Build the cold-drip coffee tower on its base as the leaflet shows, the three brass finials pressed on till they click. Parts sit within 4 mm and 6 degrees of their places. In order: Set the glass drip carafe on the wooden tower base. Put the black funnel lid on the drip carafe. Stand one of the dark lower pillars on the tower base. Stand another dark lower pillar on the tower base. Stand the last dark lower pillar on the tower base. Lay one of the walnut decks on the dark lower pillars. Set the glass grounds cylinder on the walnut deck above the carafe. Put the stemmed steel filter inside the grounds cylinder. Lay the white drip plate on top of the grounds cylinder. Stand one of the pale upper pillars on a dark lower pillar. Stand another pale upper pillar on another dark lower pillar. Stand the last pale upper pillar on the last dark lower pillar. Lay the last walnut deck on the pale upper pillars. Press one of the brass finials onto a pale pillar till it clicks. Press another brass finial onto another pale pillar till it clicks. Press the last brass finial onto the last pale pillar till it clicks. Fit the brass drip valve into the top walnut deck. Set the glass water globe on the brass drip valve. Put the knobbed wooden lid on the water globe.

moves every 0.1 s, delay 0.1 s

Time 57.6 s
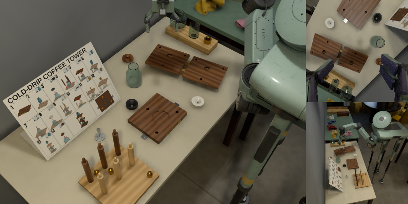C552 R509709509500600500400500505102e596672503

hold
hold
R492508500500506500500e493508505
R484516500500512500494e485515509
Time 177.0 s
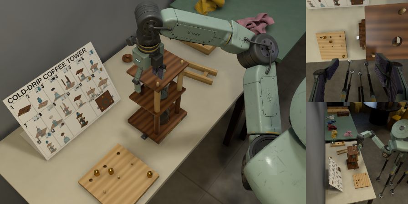C552 R495694423499600501570500571082e579668431

B491545481
B491543482
B491541483
B492539484
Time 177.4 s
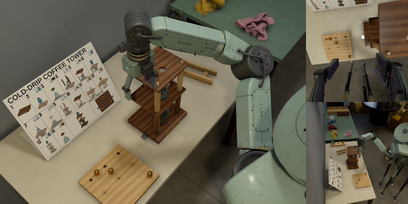C552 R488694415499600501574500567082e572668418

B492539483
B492537484
B493536485
B493533486
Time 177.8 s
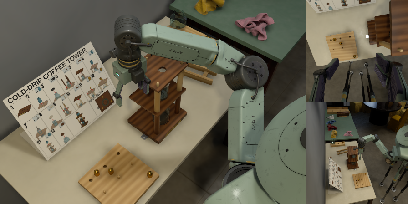C552 R482694409499600501577500564082e566668407

B494530487
B494528488
B494526489
B495524491
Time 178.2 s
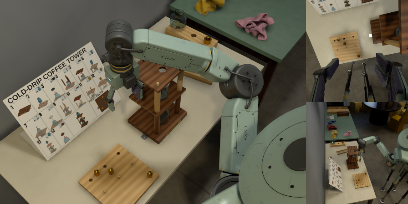C552 R477694404499600501579500561082e561668399

B496521492
B496517493
B496514493
B497512495
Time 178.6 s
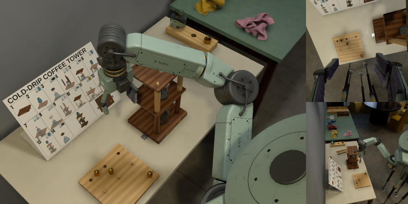C552 R473694401499600501581500559082e557668393

B498509497
B499506498
hold
hold
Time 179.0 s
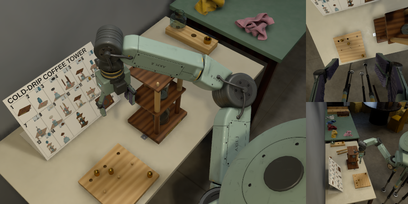C552 R472694399499600501581500558082e555668391

hold
hold
hold
R507507493500496500500
R515516485500492500494
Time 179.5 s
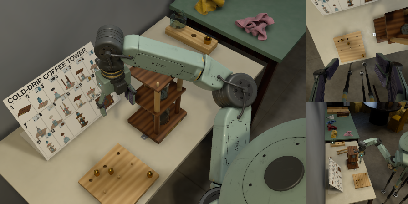C552 R472694399499600501581500558082e555668391

R524525483500488500500
R530531484500483500487
R534534487499479500500
R535536489499477499488e536530502
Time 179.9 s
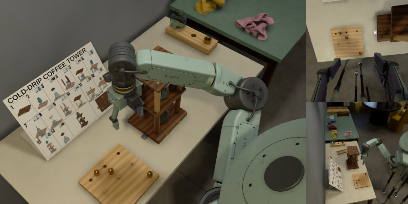C552 R481704393499600501570500572072e566675392

R529543488500474499500e535523497
R520549488500473499486e528520496
R513554489499472499500e522517496
R509558493499471500486e517522499
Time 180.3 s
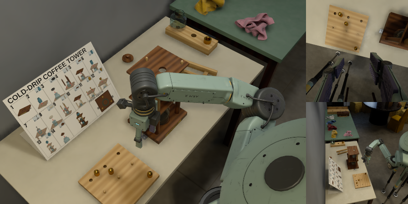C552 R493722387499600501539499592057e580686392

R506560495499470500500e511530504
R504561496500471500500e506538507
R503559497500474500500e504539506
R502555498500477500500e503535504
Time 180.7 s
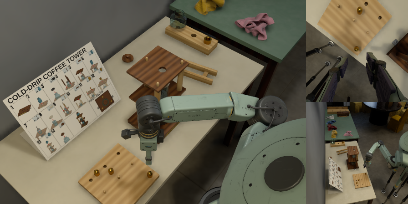C552 R496748385500600500496500600043e586699393

R501544499501483500500e500529503
R500533500501489500500e500521502
R500521500500494500500e502510500
R501513500500496500500e501505500
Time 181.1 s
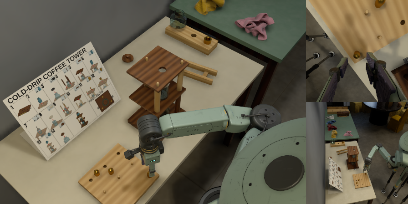C552 R497768384500600500469500595043e586712394

R501506500
R500501500
hold
hold
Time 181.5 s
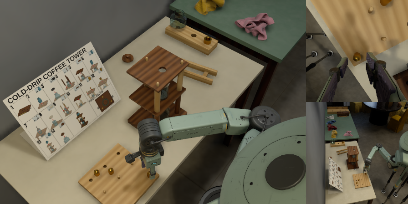C552 R497772384500600500466500594043e587713394

hold
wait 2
R501500500
hold
hold
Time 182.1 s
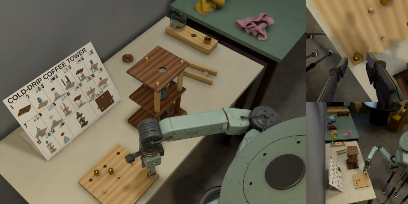C552 R497771384500600500466500594043e587713394

hold
R499507500500500500495e499507500
R499513500500500500489e498512501
R499515500e499511501
R500513500e500505500
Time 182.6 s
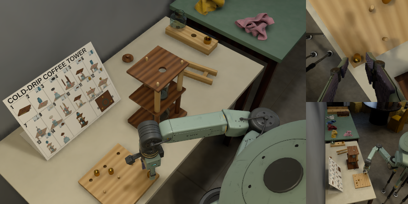C552 R497774384500600500466500594036e587716394

R500509499
hold
hold
R500500500500500500477
hold
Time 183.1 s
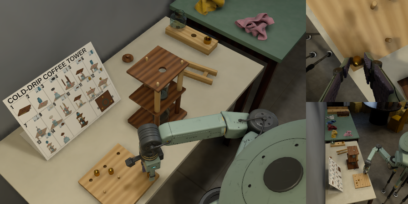C552 R497778384500600500466500594032e586717394

hold
hold
hold
hold
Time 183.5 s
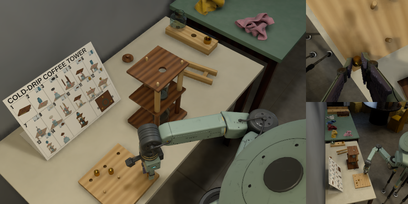C552 R497778384500600500466500594019e586717394

hold
hold
hold
hold
R500488500
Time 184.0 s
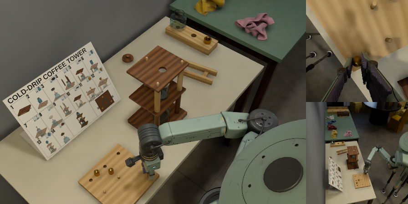C552 R497778384500600500466500594019e586717394

R500475501500501500500
R502460502500502500500
R505448504500502500500
R508443508500503500500
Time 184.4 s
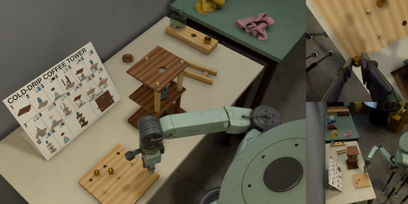C552 R497765385500600500468500595019e587712394

R513442513500503500500e511464487
R519444520499504499500e517462482
R525449526499504499500e519466478
R530456533500504500500e522467473
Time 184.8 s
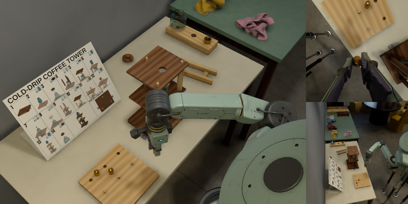C552 R504740391500600500473500596019e592698389

R534463536500504500500e521477475
R536468540500504500500e516489482
R537470542501504499500
R533468542501505499500
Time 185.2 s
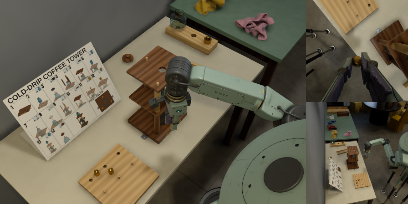C552 R518725407499600499478500598019e600688379

R529463542501505499500
R521459543501504499500
R513458545501504499500
R504464550501504499500
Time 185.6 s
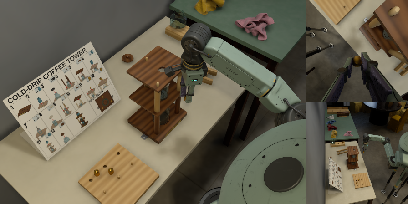C552 R530708425499600500485500599019e600684377

R497472554501504500500
R492483557501503500500
R490492554502502499500
R490497545502502499500
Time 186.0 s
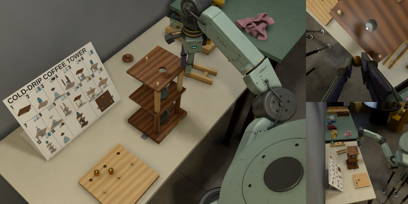C552 R529698448499600499490501599019e584677385

R492500532
R496501517
hold
hold
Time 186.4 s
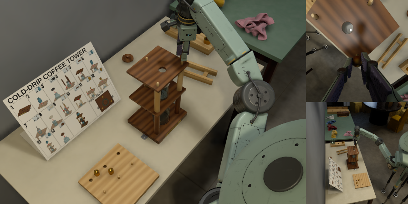C552 R526697460499600500491500600019e570677391

hold
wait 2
R499501501
hold
hold
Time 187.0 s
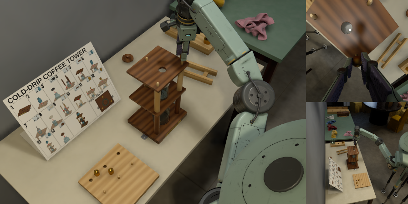C552 R526697460500600501491499600019e570677391

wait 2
R499501499
R499502498
R500503498
R500504499
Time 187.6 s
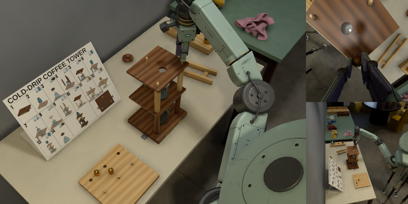C552 R526698459500600501491499600019e571677391

R500505500
R500505500
R500504500
R500504500
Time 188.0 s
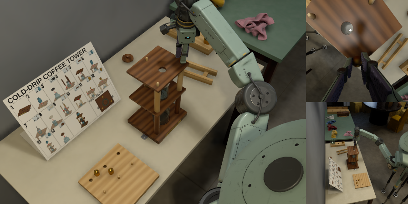C552 R526700459500600501491499600019e572678391

R500505500
R500505500
R500504500
R500504501
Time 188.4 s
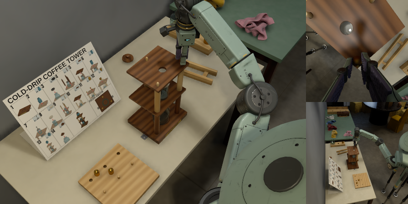C552 R526702459500600501491499600019e573679391

R500506501
R500508501
R500510501
R500511502
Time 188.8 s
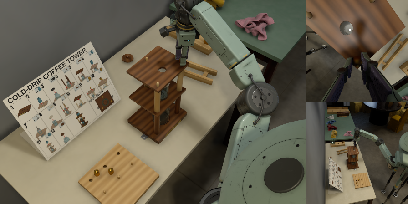C552 R526702459500600501491499600019e573679391

R500511502
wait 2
R500506501
R500502501499501500514
R500501500
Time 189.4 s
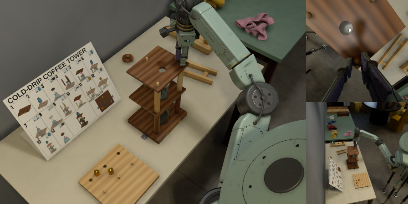C552 R526703459500600501492499600019e573679391

R500499499500500500500
hold
R500498500
R500489501
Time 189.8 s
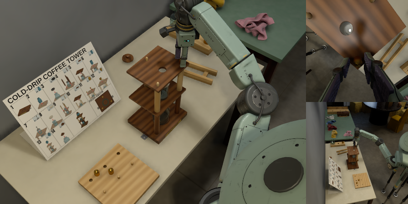C552 R526703459500600501492499600033e573679391

R500479499
R498473493e490483494
R495475485500499500500e497480490
R490483469500498500500e512484486
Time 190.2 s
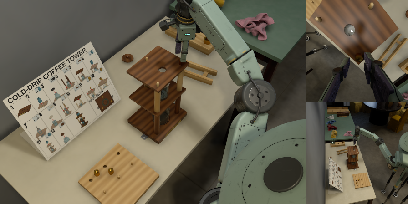C552 R525694457499600501492499600033e570675390

R485492453500498500500
R482502445499497500500
R480509442499497500503
R479518443499497500500
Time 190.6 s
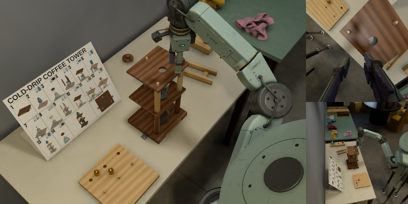C552 R518692437500600501488499599033e578670384

R477524444499497500504
R475531449499496501500
R474537454498496501500
R471542461498496501500
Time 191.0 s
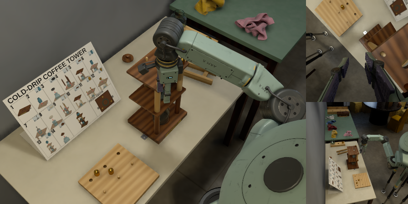C552 R508703415500600502483498598038e586671380

R468544466499496500503
R464546470499496500500e483523524
R461546474499496501500e476526527
R460544479499496501500
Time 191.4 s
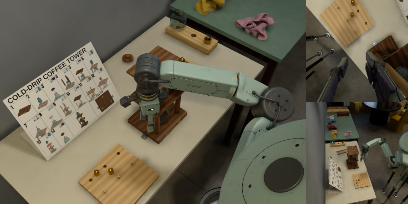C552 R494722401500600501477499597041e583678386

R459543481499496500500
R458544482500496501500
R458546484500497501503
R461547486500497501500
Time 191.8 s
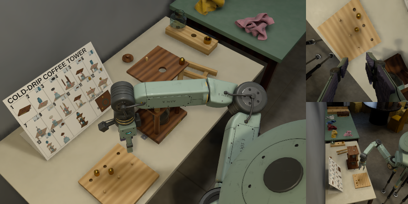C552 R476741393501600500471500596041e568684395

R463550488500497501500
R471548491500497501500
R478546494
R487536497500499501500
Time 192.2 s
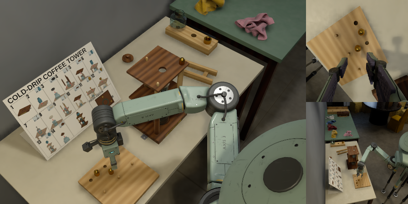C552 R462762388501600499467501594044e552692402

R495524499501499501500
R499512500
hold
hold
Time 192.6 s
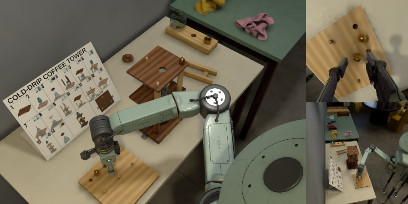C552 R459771387500600500466500594044e547697403

hold
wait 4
R501506500500500500494
R501513501500500500488
R500516501
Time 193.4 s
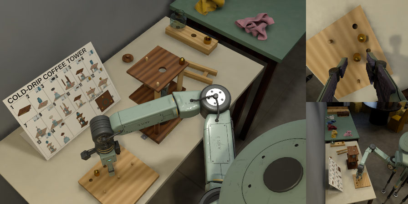C552 R459772387500600500466500594043e547698403

R499514500
R500509500
hold
hold
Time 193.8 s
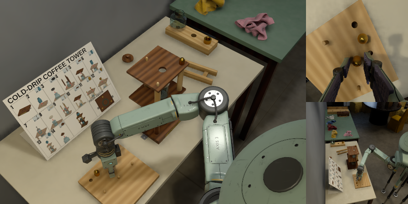C552 R459778387500600500466500594032e547700404

R500500500500500500477
hold
hold
hold
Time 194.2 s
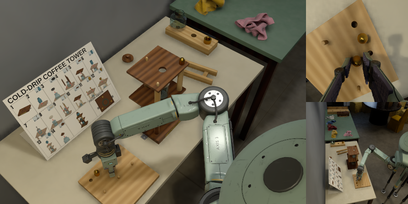C552 R459778388500600500466500594024e547700404

hold
hold
hold
hold
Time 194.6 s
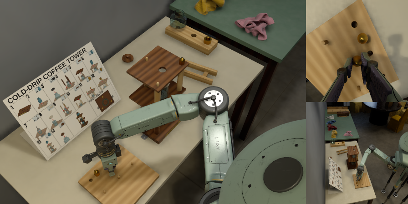C552 R459778388500600500466500594019e547700404

R500488500
R500474501
R500459504500501500500
R499449509499502500500
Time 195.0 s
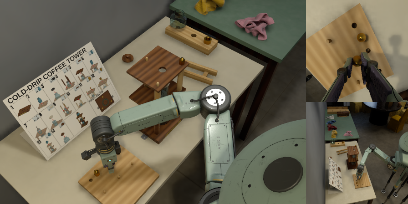C552 R459770388500600500466499594019e548698403

R498444518499503500500
R498445527500504500500
R498450537500504499500
R498456544500504499500
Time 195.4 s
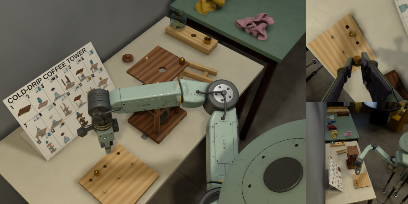C552 R459747397499600500471500596019e550688400

R499460549501504500500
R500462552501504500500
R502463552501504500500
R504463550501504500500
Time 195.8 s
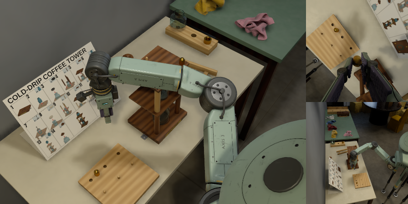C552 R459729418500600499477501597019e547683399

R509457545501505500500
R514452539501505500500
R522452534502504500500
R529455532502504500500
